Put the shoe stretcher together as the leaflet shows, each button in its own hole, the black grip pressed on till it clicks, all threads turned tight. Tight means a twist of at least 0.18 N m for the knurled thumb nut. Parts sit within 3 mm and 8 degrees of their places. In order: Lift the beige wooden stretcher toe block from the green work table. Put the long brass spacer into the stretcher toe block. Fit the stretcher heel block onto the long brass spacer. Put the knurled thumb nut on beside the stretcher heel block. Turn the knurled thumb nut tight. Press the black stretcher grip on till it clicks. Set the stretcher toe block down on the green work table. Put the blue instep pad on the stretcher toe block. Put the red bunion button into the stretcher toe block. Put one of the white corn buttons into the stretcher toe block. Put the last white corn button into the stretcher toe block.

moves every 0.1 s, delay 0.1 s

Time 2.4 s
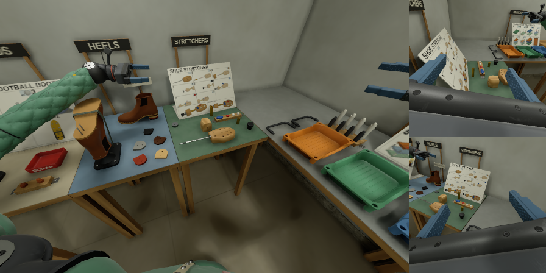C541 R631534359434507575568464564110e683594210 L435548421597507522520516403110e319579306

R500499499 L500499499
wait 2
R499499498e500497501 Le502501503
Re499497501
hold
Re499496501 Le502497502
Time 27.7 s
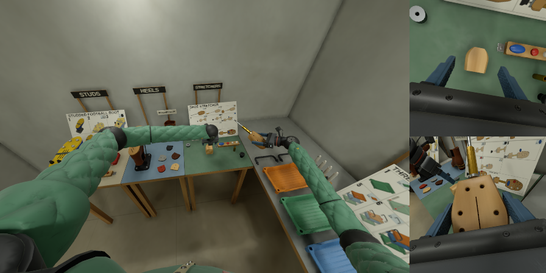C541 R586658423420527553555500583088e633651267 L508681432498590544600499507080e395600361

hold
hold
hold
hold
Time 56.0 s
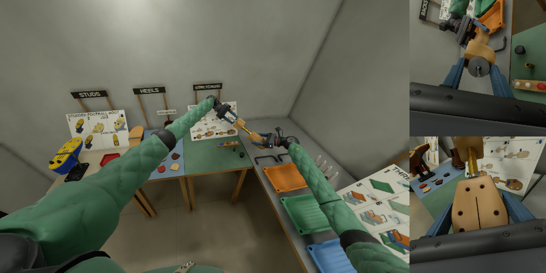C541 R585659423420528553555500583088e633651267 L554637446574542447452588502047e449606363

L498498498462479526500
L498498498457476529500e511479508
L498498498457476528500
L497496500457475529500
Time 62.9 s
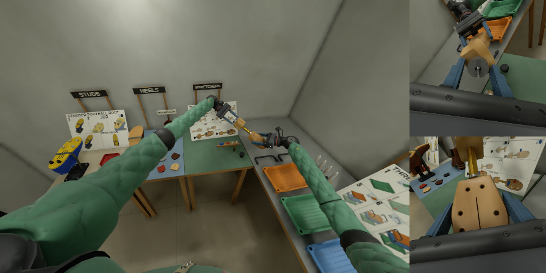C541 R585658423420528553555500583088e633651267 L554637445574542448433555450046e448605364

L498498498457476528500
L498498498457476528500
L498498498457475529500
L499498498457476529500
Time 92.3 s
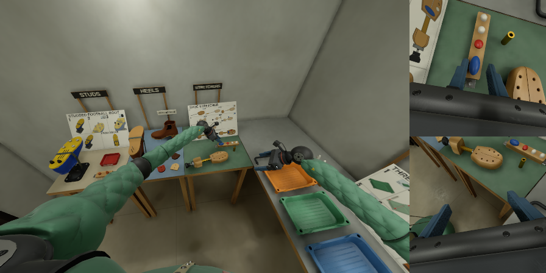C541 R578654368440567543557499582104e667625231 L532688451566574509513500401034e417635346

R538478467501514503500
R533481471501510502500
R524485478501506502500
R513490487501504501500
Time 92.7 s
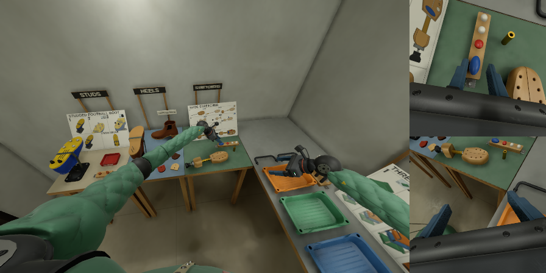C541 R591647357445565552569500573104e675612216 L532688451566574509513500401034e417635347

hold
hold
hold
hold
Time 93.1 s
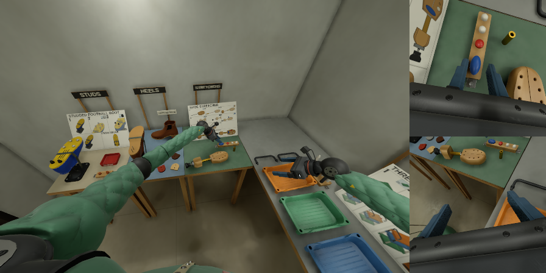C541 R593645355446564554570500571104e678605211 L532688451566574509514500401034e417635347

hold
R500499498 L498498499
L497498499
hold
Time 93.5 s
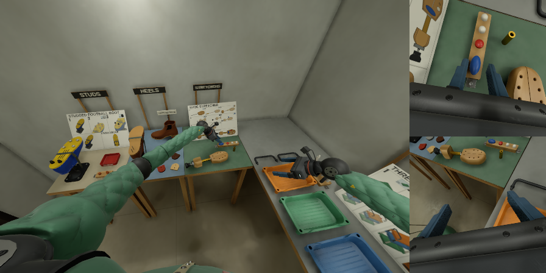C541 R593645355446564554570500571104e678605211 L532688451566574509514500401034e417635347

hold
hold
L503505500500502499500
L507512501500504499500
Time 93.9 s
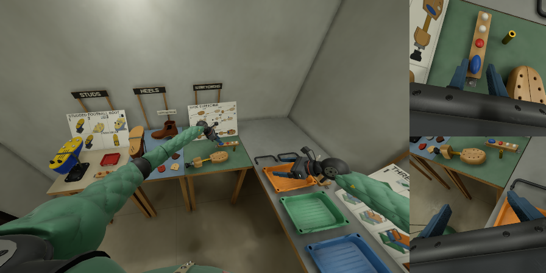C541 R593645355446564554570500571104e678605211 L532689451567574508513500401034e417635347

L509516501
L507514502
L506512500
L503508500
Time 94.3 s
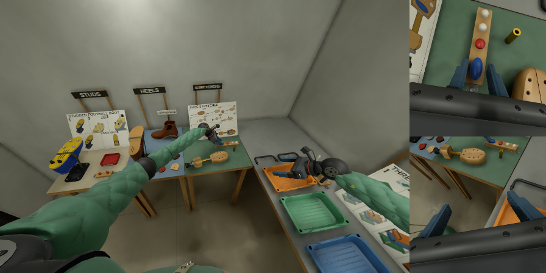C541 R593646355446564554570500571104e678605211 L536695452567574506510500400034e423636347

L501504499
L500499499501500500466
hold
L499498499500500500500
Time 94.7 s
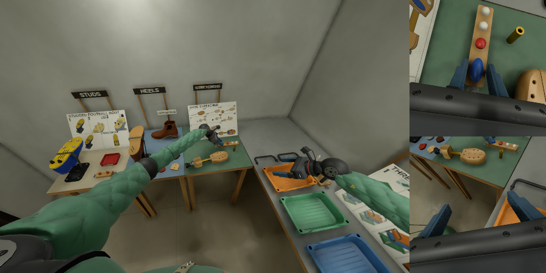C541 R593645355446564554570500571104e678605211 L537697452567574507510500400023e425636347

hold
L499497499
L499489499500499501500
L498480498499496502500
L495477492497486505500
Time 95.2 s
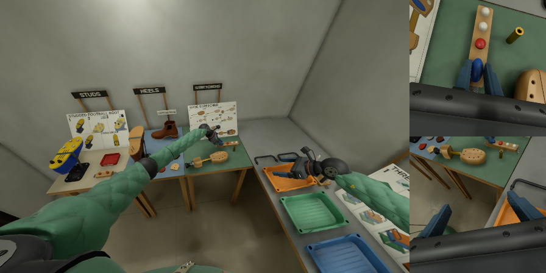C541 R593646355446564554570500571104e678605211 L537695452566574507511500401022e423635347

L492483486494476508500e484503495
L490489482494469509500e489511489
L490493482494467508500e496513488
L490495482496465508500e500513489
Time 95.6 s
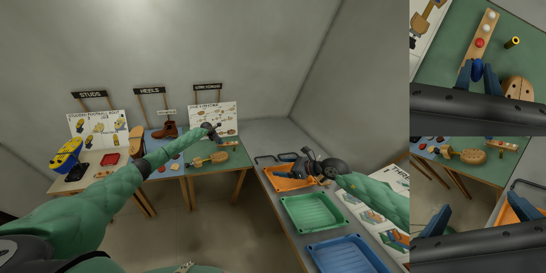C541 R593645355446564554570500571104e678605211 L534689447553582522544496410022e414639343

L490495484497462507500
L489495483499460506500
L488494482502457504500
L488494481505456503500
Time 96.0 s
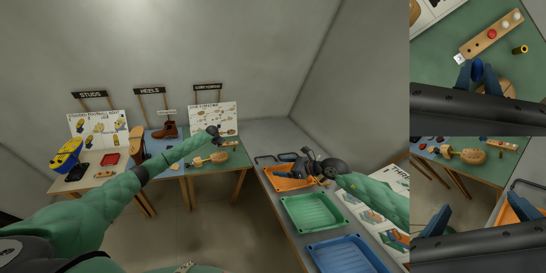C541 R593645355446564554570500571104e678605212 L529687440527587542584500446022e415645338

L490493481507460502500e508496505
L491492483508466501500e492465531
L488492483509468500500e487446545
L486492477509469499500e493445543
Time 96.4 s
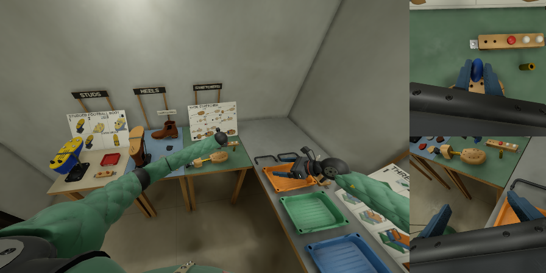C541 R593646355446564554570500571104e678606212 L525684433499581558600503497022e412637345

L485489469510471498500e497449537
L483487458507481499500e492454529
L484488451e487458523
L486500460e491468516
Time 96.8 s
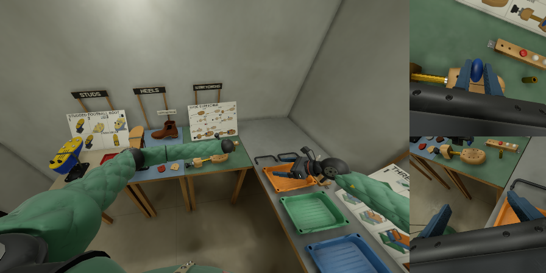C541 R593646355446564554570500571104e678605211 L520681422481574565596499529022e409622354

L491513475e501481511
L495514489e506492506
L498505497499499500500e506498503
hold
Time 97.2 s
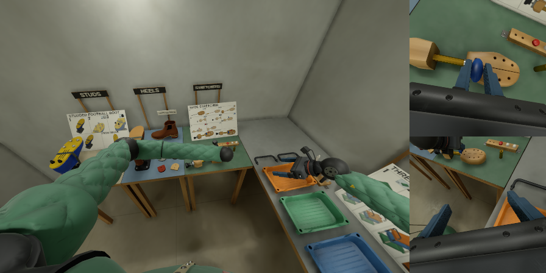C541 R593645355446564554570500571104e678605212 L517684411480574564595500530022e406612360

hold
L496502506500502500500e504490506
L493506513500503500500e503483509
L493508514e504487507
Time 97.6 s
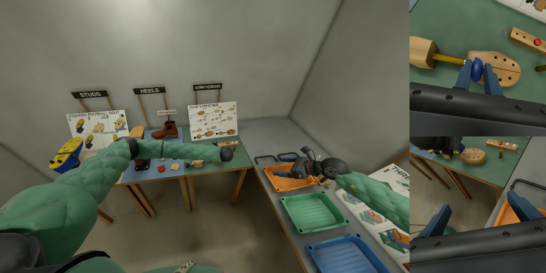C541 R593645355446564554570500571104e678605212 L516685412480574564596500529022e406608362

L496510508499501500500e505498502
L498509503500501500500
L499509500
L499509499e508502501
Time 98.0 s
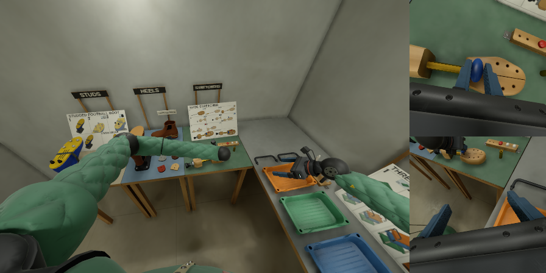C541 R593646355446564554570500571104e678605211 L515689416481574564596500528022e406609361

L499509499e508498503
L499505499e508496504
Le506500502
hold
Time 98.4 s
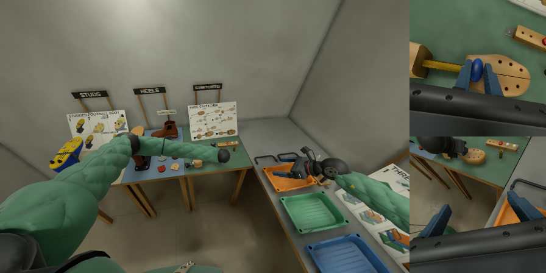C541 R593645355446564554570500571104e678605212 L515692416482574565596500528022e408607363

hold
L499501499499500500510
L499501499499500500508
L499501499500500499500
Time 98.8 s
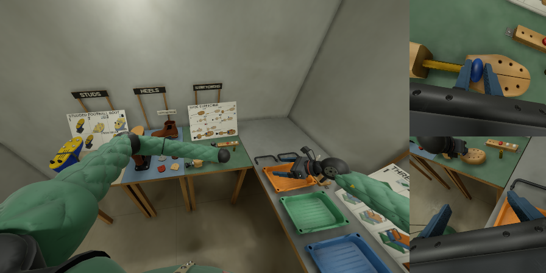C541 R593645355446564554570500571104e678605212 L515692416481574565596500528028e408607363

hold
L499496498
L500485497500501500500
L504475499499504500500
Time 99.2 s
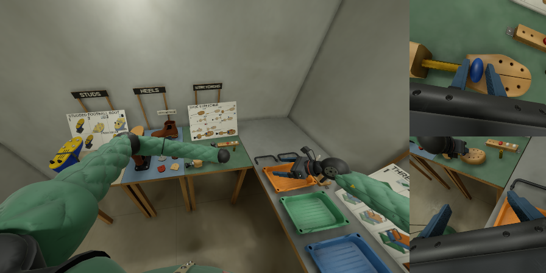C541 R593645355446564554570500571104e678605211 L515692415482574564596500527030e407607362

L512475512497513500500
L521481527495525500503e501475510
L528487540495537499500e499471511
L533491545497546498500e500470511
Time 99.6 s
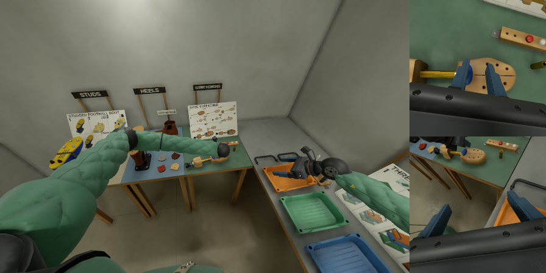C541 R593645355446564554570500571104e678605212 L522684422497577563600501504030e405597366

L534493547500550497500e503472510
L534492546504550496500e513470512
L532497542506544495500e525473513
R499499498 L530502537507535495500e540475515
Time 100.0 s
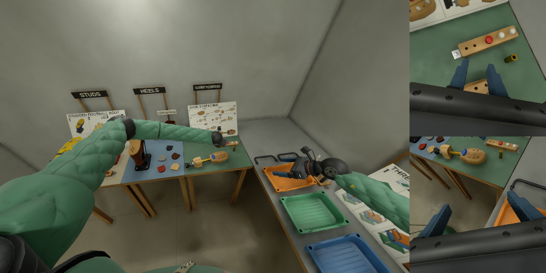C541 R593646355446564554570500571104e678605211 L534682438534577553585499447033e406588369

L524511529506522496500e544486511
L517516519504510497500e540500506
L508515507
L502505501
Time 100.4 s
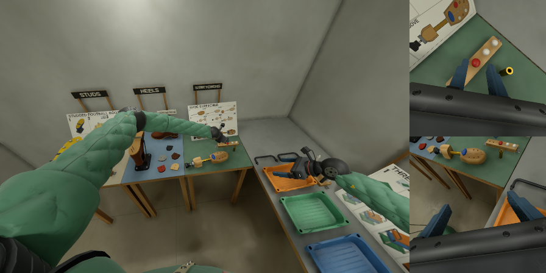C541 R593646355446564554570500571104e678605211 L545687451555571543562500421033e419582373

hold
hold
L503507500
L507514503
